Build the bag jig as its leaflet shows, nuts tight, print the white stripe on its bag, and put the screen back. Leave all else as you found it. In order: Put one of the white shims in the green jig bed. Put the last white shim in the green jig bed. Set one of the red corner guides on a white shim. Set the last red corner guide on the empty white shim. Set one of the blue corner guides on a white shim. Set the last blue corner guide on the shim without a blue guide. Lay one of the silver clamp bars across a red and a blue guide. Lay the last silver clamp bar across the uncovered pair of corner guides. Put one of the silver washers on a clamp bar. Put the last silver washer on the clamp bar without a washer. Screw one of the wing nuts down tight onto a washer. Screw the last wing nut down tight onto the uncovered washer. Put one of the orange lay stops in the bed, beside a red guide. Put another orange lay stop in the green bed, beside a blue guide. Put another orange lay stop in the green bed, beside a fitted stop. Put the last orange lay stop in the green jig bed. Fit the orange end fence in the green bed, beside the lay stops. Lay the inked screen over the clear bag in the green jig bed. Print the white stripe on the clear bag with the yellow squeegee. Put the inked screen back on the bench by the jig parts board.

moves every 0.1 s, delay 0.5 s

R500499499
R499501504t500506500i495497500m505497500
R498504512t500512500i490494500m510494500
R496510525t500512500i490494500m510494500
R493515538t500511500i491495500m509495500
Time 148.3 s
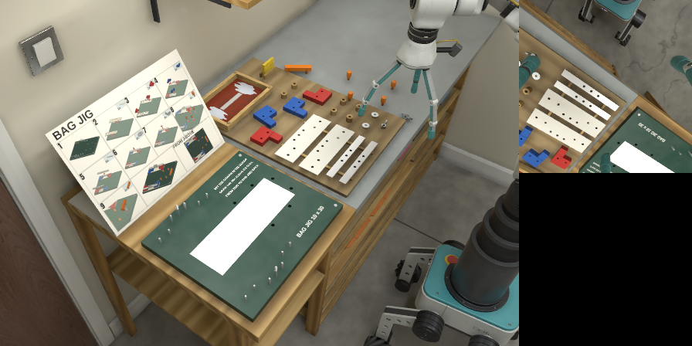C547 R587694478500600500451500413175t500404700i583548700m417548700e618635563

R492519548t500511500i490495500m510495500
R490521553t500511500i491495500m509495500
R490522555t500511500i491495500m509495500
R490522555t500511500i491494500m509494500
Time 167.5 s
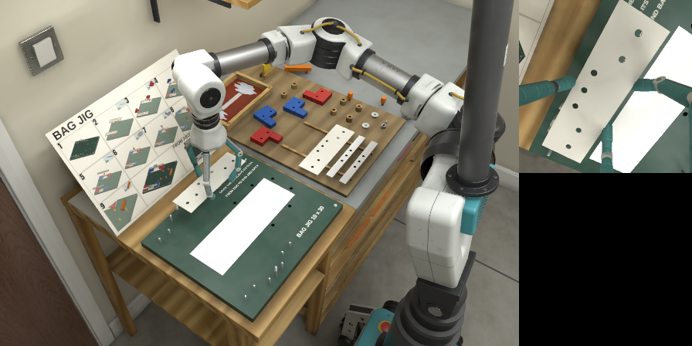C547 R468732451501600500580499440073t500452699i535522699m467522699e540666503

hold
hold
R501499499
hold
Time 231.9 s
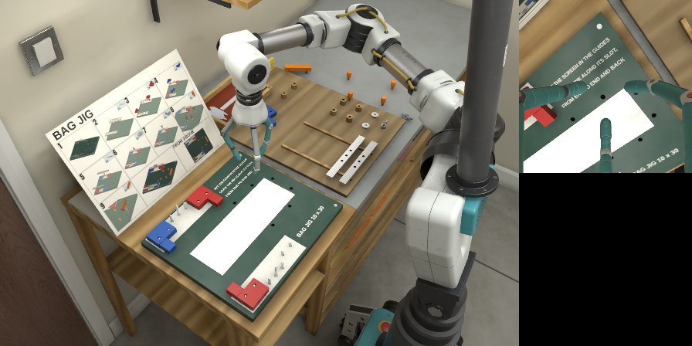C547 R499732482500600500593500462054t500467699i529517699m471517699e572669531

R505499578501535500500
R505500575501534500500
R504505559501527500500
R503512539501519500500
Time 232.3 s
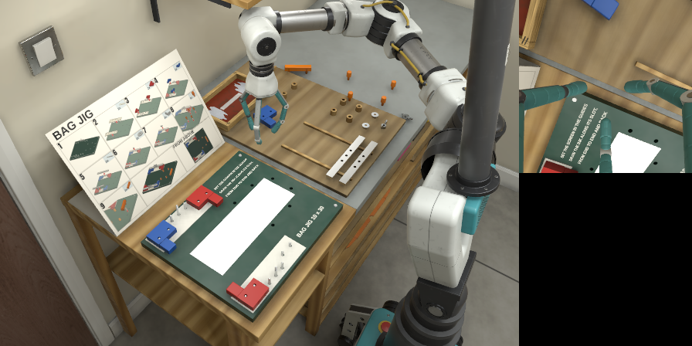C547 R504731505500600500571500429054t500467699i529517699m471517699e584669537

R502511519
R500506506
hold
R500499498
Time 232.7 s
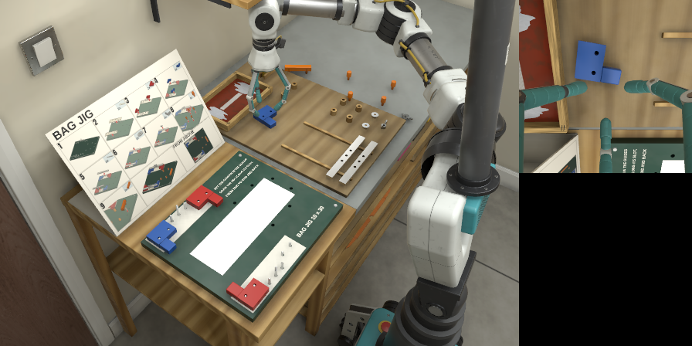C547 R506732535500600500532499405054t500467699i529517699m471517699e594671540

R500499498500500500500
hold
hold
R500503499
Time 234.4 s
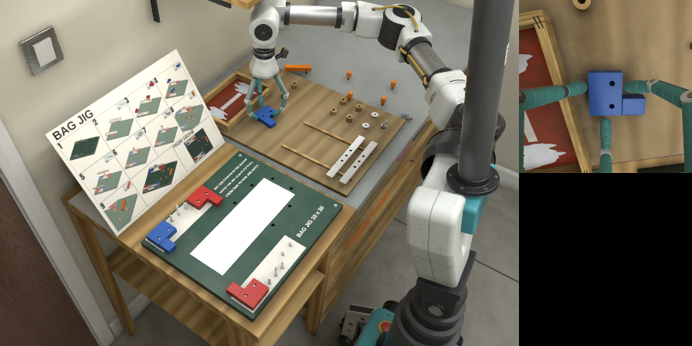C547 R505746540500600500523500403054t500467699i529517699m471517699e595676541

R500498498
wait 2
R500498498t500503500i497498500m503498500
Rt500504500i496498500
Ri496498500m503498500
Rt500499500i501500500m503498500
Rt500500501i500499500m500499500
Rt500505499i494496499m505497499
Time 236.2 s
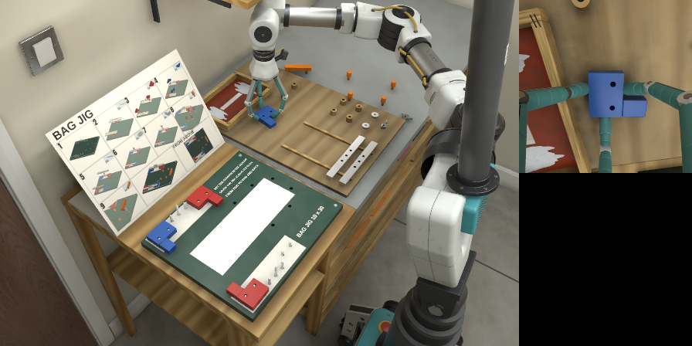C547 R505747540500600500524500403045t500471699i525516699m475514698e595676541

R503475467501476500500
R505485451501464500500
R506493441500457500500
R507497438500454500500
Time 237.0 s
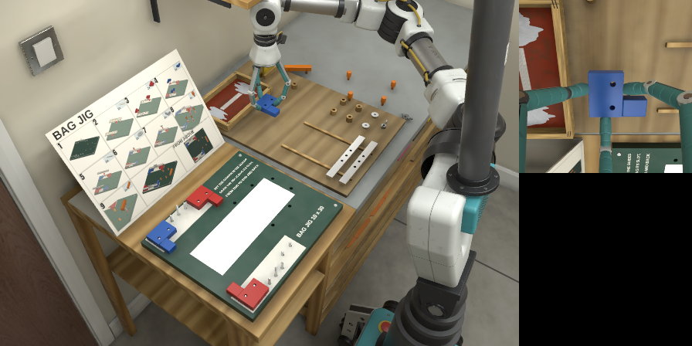C547 R506730529499600500551501414045t500471699i525515699m476514698e594670540

R507499438499454500500
R507498438499454500500
R507499438500454499500
R507499439500454500500
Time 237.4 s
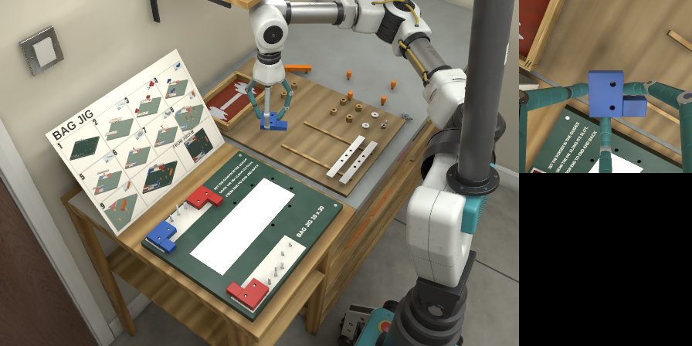C547 R509730508500600501589500454045t500471699i525515699m476514698e590670539

R507499438500453500500
R507499438500453500500
R507499438500453499500e465499481
R507499438500454499500e464499479
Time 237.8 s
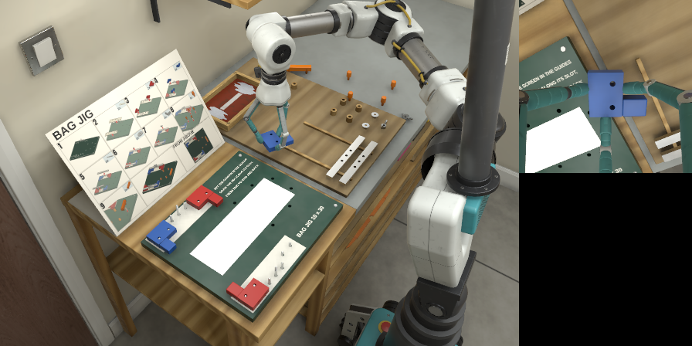C547 R511730487500600500600500508045t500471699i526515699m476514698e582669536

R507498438499454500500e464499476
R507498438499454500500e463502474
R507499439499454500500e462501469
R508499439500454500500
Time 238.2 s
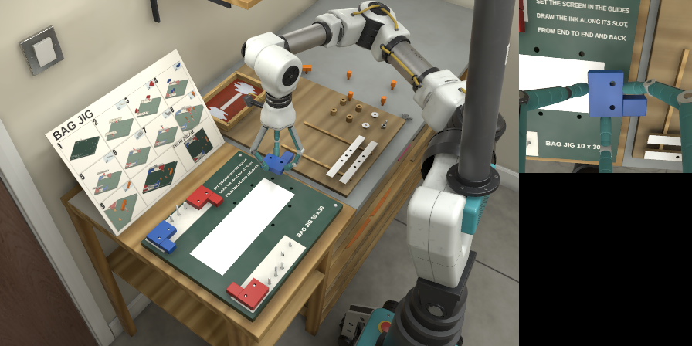C547 R513730466500600501580500560045t500471699i526515699m476514698e569669530

R507499439500454500500
R507502441500455500500
R506509447500460500500
R505517458500469500500
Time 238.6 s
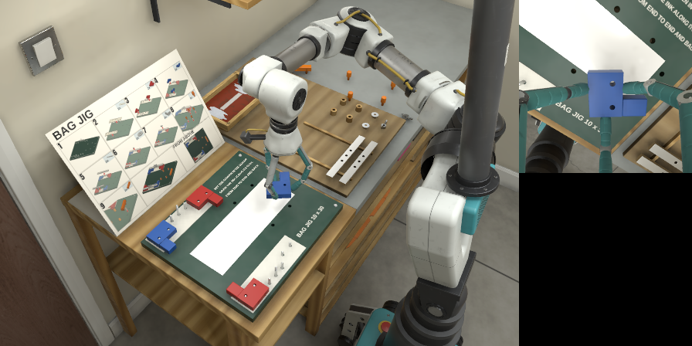C547 R515730445500600500536500593045t500471699i526515699m476514698e555668520

R503523475499482500500
R501522489499492500500
R501514498
R501506500
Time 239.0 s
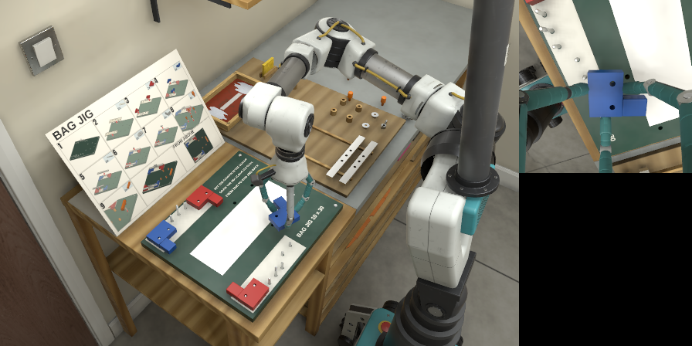C547 R517730427500600501488499599045t500471699i526515699m476514698e545668509

hold
hold
R502502499
R504504500501500500500
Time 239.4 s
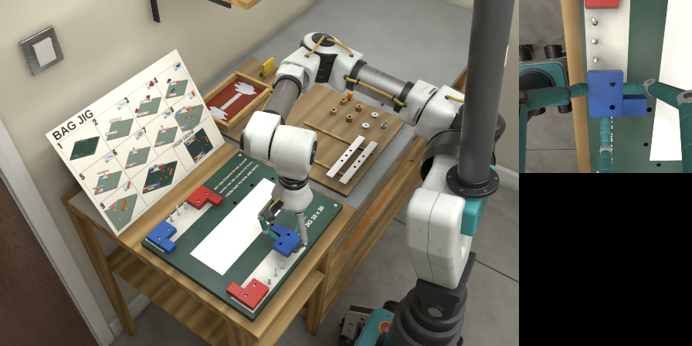C547 R518737416500600500461500592045t500471699i526515699m476514698e538672501

R504506500
R503506500501500501500i486491496m510493497
R501507499
R501508499
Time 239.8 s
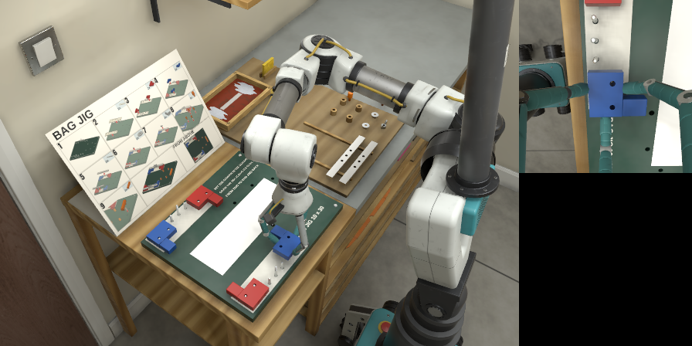C547 R519739416500600500461500592045t500471699i526515699m476514698e538674502

R501509499
R501510499
R501507499
hold
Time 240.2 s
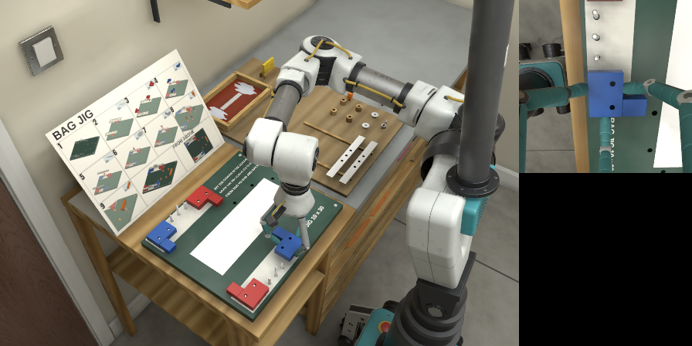C547 R520741417499600501461499592045t500471699i526515699m476514698e538675502

hold
hold
Rt500505499i493494498m506496499
R500499498t500501500i499499500m501500500
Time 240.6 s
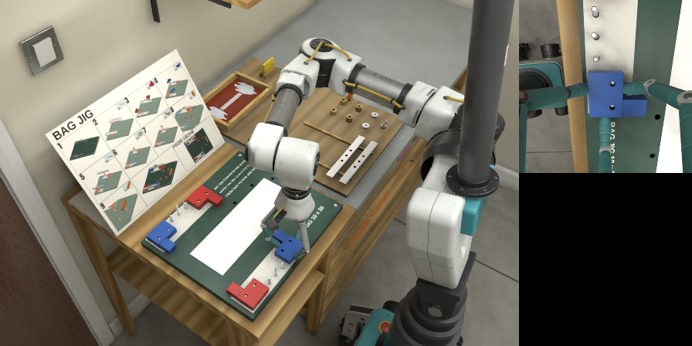C547 R520745417499600501461499592045t500471699i526515699m476514698e538677502

Rt500499500i501500500m499500500
R500498499t500498500i501501500m499501500
Rt500498500i501501500m498501500
R500497499
R501490499i501500500
R501480499t500499500m498501500
R503470501i501500500
R506466507500499500500t500499500
R518471524500495499500m499501500
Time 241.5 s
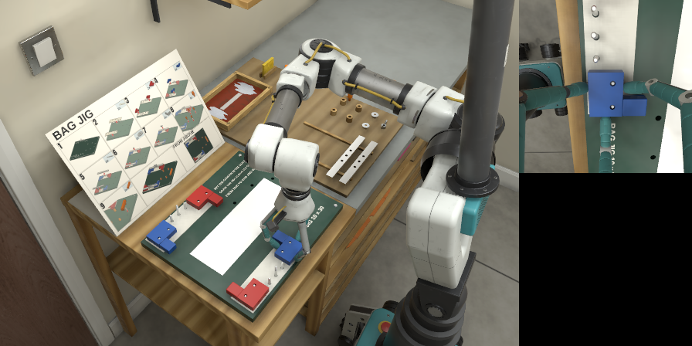C547 R520744417499600501461499592050t500468699i528517699m474515699e538676502

R531481543500490499500
R541491558500487499500t500499501m499500501e551504556
R545497565500486500500e562509559
R547499565501486499500e569512558
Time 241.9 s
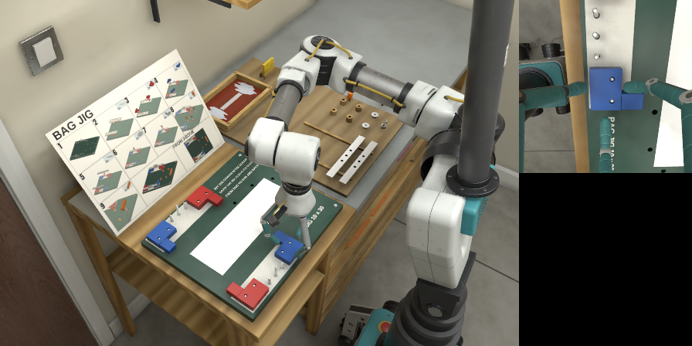C547 R520738417499600501461499592053t500467699i529516699m472516699e539672503

R547500565501486499500e578515555
R546499564501486499500e586514549
R546499565500486499500
R546499564500486499500
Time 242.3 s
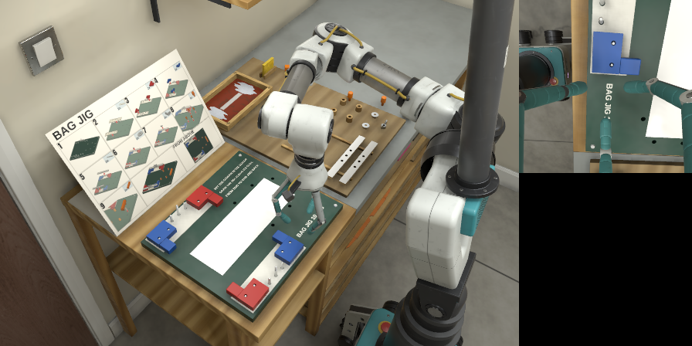C547 R530731432499600500451499587054t500466699i529517699m471517699e554672520

R546499565501486499500
R546499563501486499500
R543501560501486499500
R533507545501489499500
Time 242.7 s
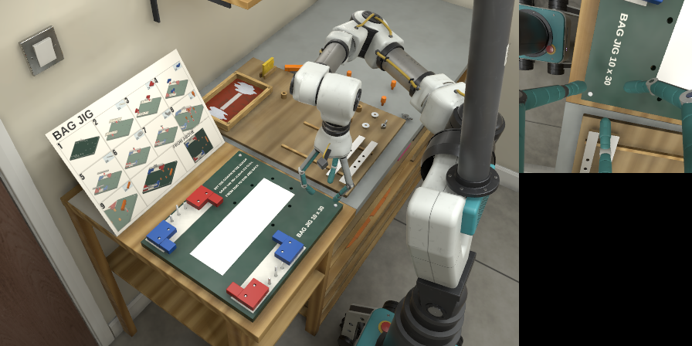C547 R546732455499600500437499578054t500466700i529517699m471517700e583677537

R521513529501493499500
R509512512
R503506504
hold
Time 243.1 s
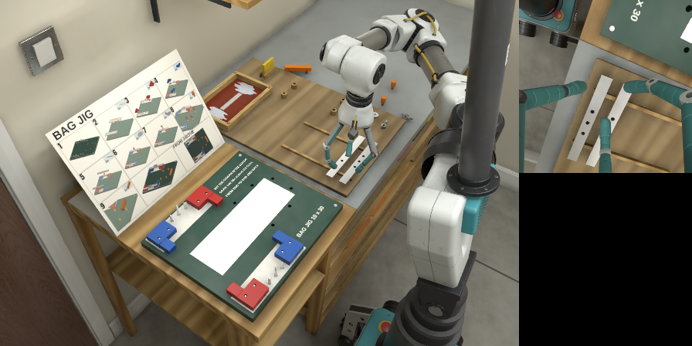C547 R562732478499600499425500566054t500466700i529517699m471517700e622682544

hold
hold
hold
hold
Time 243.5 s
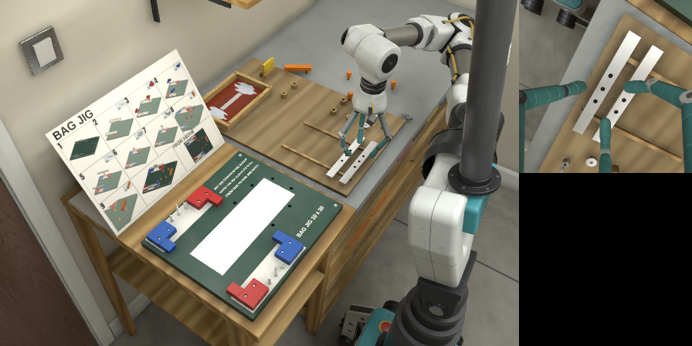C547 R569736488500600500420500559054t500466700i529517699m471517700e636684542

R499499498
hold
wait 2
R500503499t500504500i498499501m503499500
R500506499t500506500i496498501m505497500
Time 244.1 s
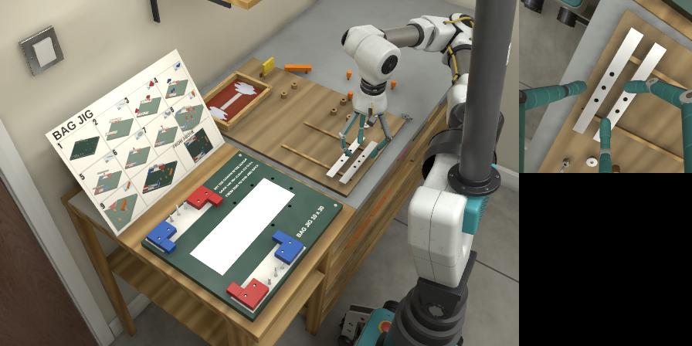C547 R570736488500600500420500559054t500466700i529517699m471517700e636684542

R500510499500499500500t500506500i496498500
R500510499t500501500i498499500m501499500
R500512499t500506498i493496498m506496498
R500513499500500501500t500502500i498498500m502499500e512500497
R500514499t500504499i496497499m505498499
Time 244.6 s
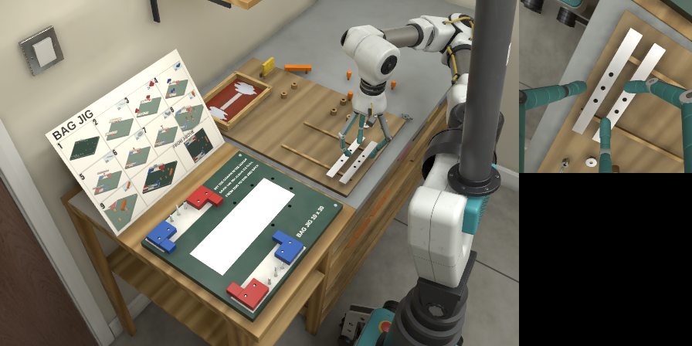C547 R569736488500600500420500560051t500468700i528516700m472516700e636684542

R500514499t500499501i501501501m499501501
R500513498
R500511498
R500506498
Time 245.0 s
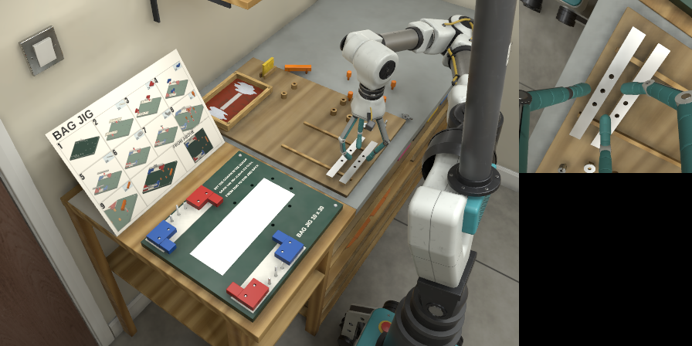C547 R569740489500600500419500559042t500473699i524514700m476513699e637685542

hold
R500500499
hold
hold
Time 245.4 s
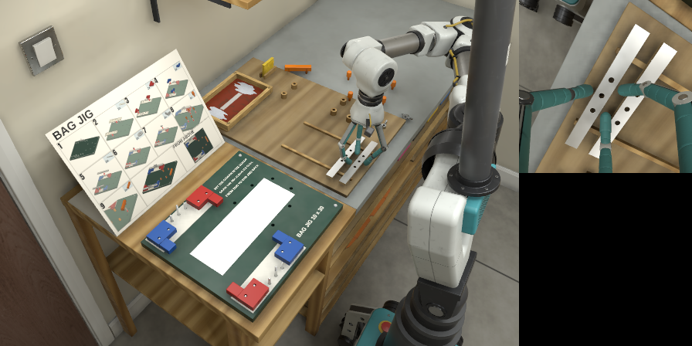C547 R569745489500600500419500559038t500475700i522513700m478513699e639686542

Rt500503500i497498500m502498500
Rt500506500i495497500m504497500
Rm504497500
Rt500506500i495497500m505498500
Rt500501500i495497500m505498500
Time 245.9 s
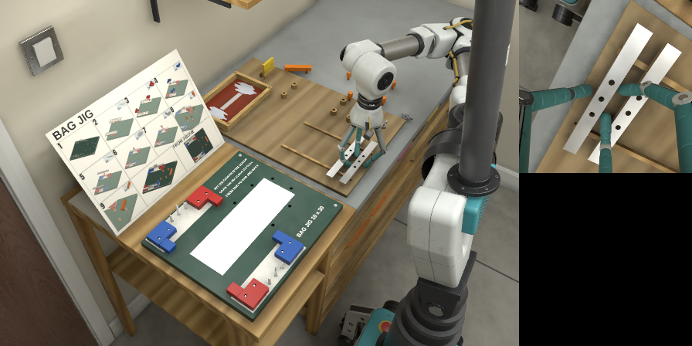C547 R569747489499600500419500559038t500474700i522513700m478513700e639686541

Ri495496500m500500499
Rt500502499i498498499m501499499
Rt500508497i496496497m505496498
R500497498t500510497i495495497m508495498
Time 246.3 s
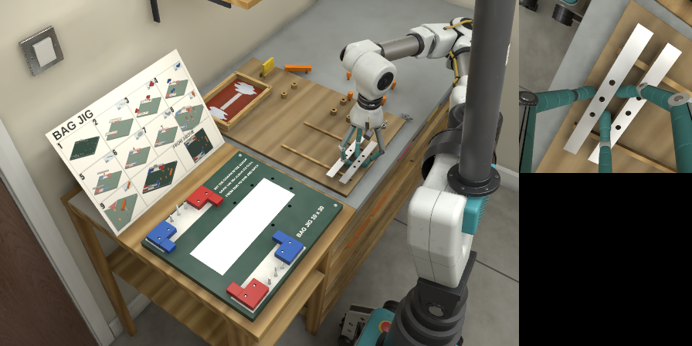C547 R569747489499600500419500559028t500480700i517511700m482511700e639686541

R500491498t500508498m506495498
R500483498m503495499
R500477499i496494498m502494499
R500473498
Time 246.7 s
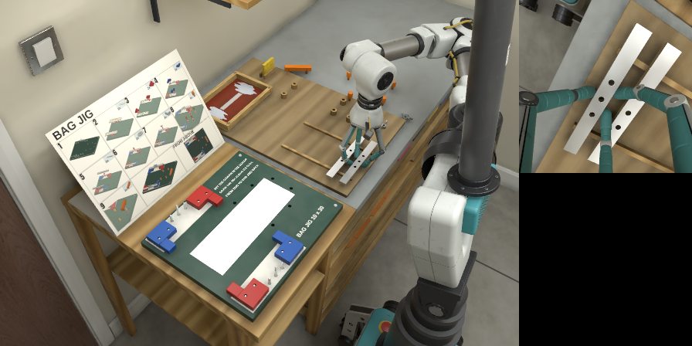C547 R569747489499600500419500559024t500480700i514510700m484510699e639686541

R498470495
R494469488
R482475473i498494499m502495499e453492507
R471484457e425492506
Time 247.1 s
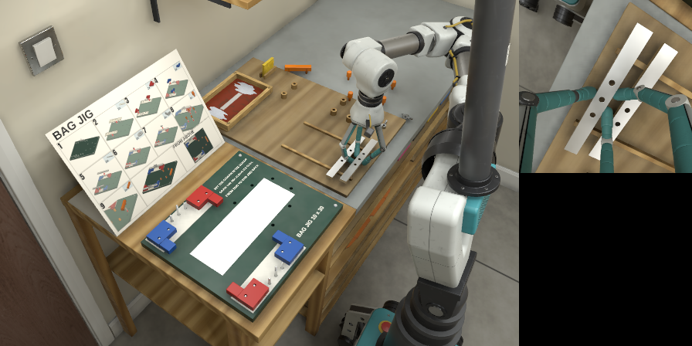C547 R569744489499600500419500559021t500481699i513509699m487510699e639686542

R462492444e405491501
R459496437
R459498435
R459498435i498494499m501494499
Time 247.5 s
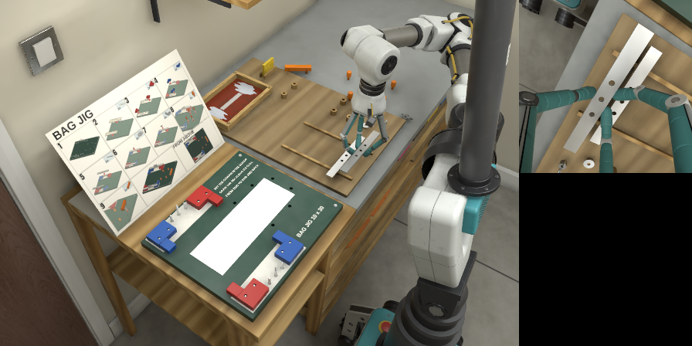C547 R567733486499600500419499559021t500480700i513509699m487509699e630683543

R459499436e414491467
R459498436e422490462
R459499436e429490457
R458498436
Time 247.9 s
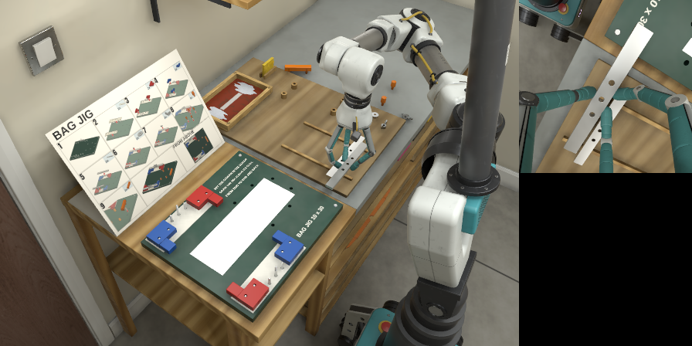C547 R555732469500600500419500559022t500480700i513509699m487509699e603680543

R459499437
R458499437
R459499437
R459498437
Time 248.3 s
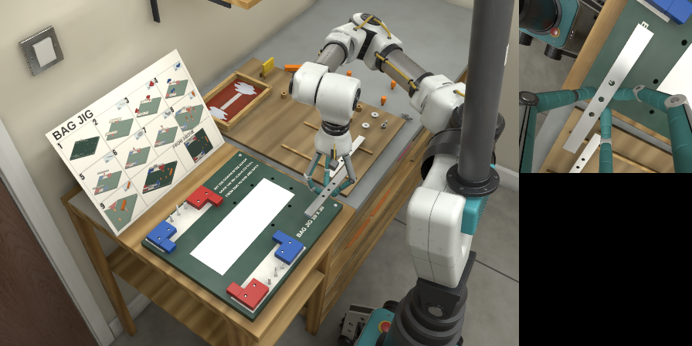C547 R539731444500600500419500559022t500480700i513509699m486509699e563675527

R460499438
R463501443
R472507457
R483511472
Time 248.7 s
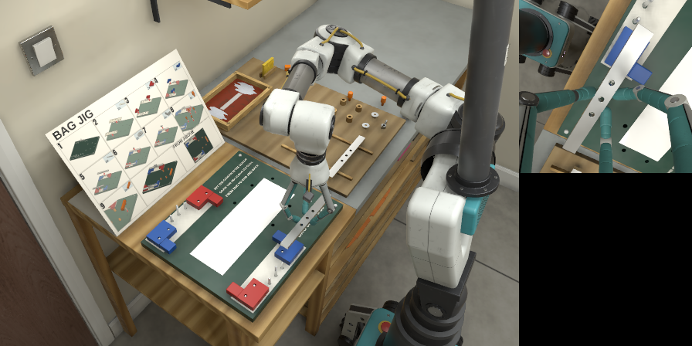C547 R524731423500600500419500559022t500480700i513509699m486509699e543673507

R492510487
hold
hold
hold
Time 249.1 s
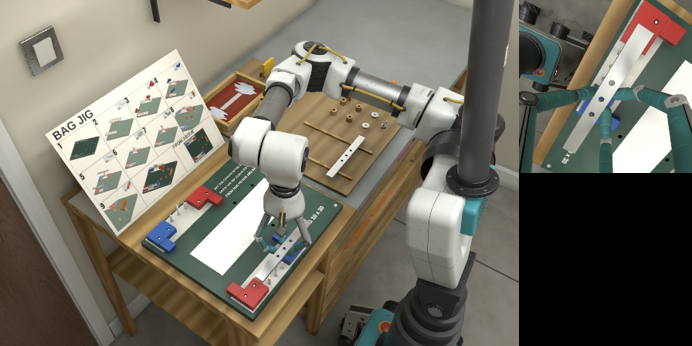C547 R511732403500600500419500559022t500480700i513509699m486509699e531672488

R501499499500501501500
hold
R501501499500500500500
R500504500
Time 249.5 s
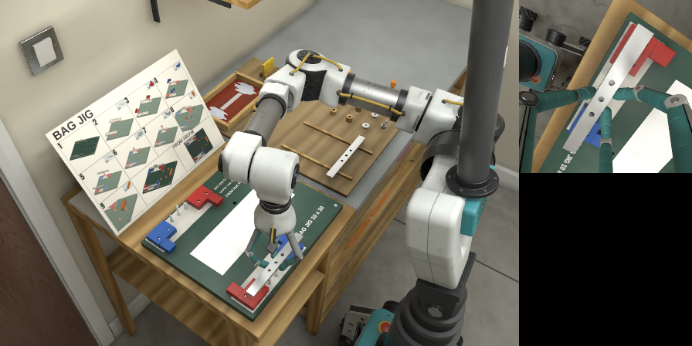C547 R509735400500600500419500559022t500480700i513509699m486509699e529673486

R500507500501500499500
R500507500
R501507499
R501506498
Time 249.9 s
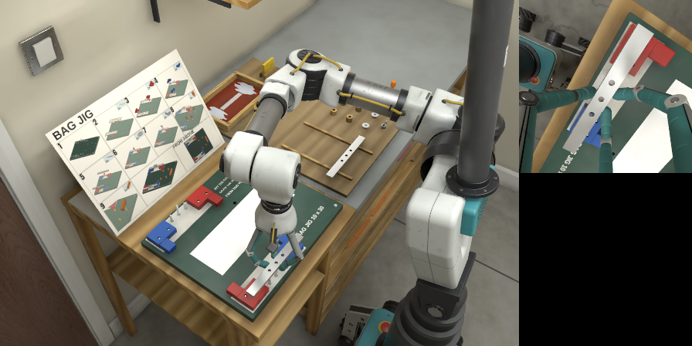C547 R509735400499600500420499559022t500480700i513509699m486509699e529673486

R501508499
R500509498
R500511499
R500511499
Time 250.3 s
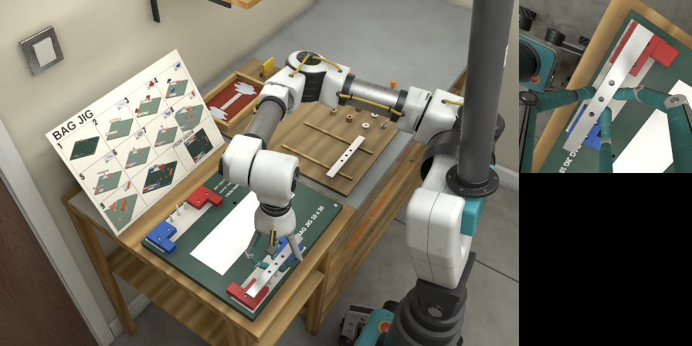C547 R509737400500600501420499559022t500480700i513509699m486509699e529674486

R500509499
R501505499
hold
hold
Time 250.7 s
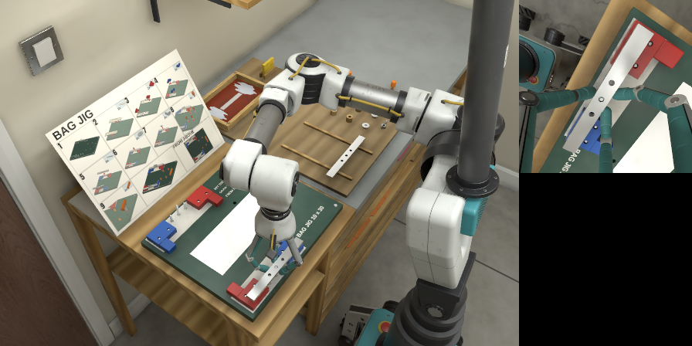C547 R509741400500600501420500559022t500480700i513509699m486509699e529676486

hold
R500500499t500506499i499495499m501496499
R500499499t500502500i500498500m500499500
Rt500499500i501500500m499500500
